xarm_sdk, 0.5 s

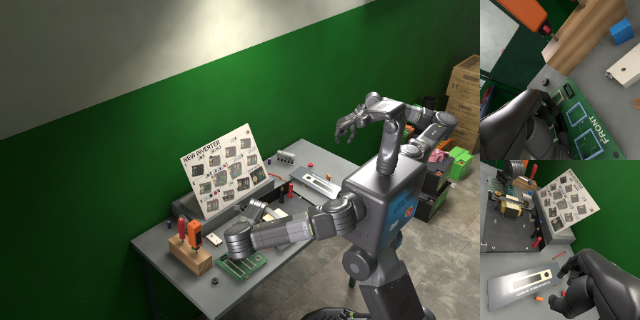R 366 -352 273, 0 0 -100, 71 71 0, 19, tips 15 23 124, 15 71 125, 6 43 74, -10 40 66, -22 39 60. L 361 318 13, -17 1 -98, -2 -100 0, 17, tips 17 -24 107, 18 -69 108, 6 -43 68, -10 -40 60, -21 -40 54. Base. Camera -526 1189 1375, 58 -57 -57, -70 -71 -1
right.set_servo_cartesian([366.1, -351.7, 272.7, -179.9, 0.0, 135.0])
right.set_gripper_position(171)
right.move_thumb(14.5, 22.9, 124.1)
right.move_index(15.2, 71.0, 125.1)
right.move_middle(6.5, 43.4, 74.0)
right.move_ring(-9.8, 40.0, 66.1)
right.move_little(-21.5, 38.7, 59.9)
left.set_servo_cartesian([360.5, 318.4, 12.5, -179.9, 10.0, -1.2])
left.set_gripper_position(150)
left.move_thumb(17.4, -24.0, 106.8)
left.move_index(17.9, -68.5, 107.7)
left.move_middle(6.4, -43.4, 67.7)
left.move_ring(-9.6, -40.2, 60.0)
left.move_little(-20.9, -39.7, 54.4)
base.move(0.0, 0.0, 0.0)

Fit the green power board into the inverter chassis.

right.set_servo_cartesian([366.9, -351.2, 272.6, -179.9, 0.1, 135.0])
right.set_gripper_position(173)
right.move_thumb(14.2, 22.4, 124.2)
right.move_index(15.1, 70.7, 125.0)
right.move_middle(6.4, 43.6, 73.6)
right.move_ring(-9.8, 39.9, 66.0)
right.move_little(-21.3, 38.6, 59.9)
left.set_servo_cartesian([361.2, 318.7, 52.7, -180.1, 10.1, -1.4])
left.set_gripper_position(17)
left.move_thumb(18.0, -39.7, 100.5)
left.move_index(20.3, -52.5, 100.4)
left.move_middle(6.4, -44.0, 63.4)
left.move_ring(-9.6, -41.1, 57.5)
left.move_little(-21.0, -40.7, 52.0)
base.move(0.0, -0.1, 0.0)
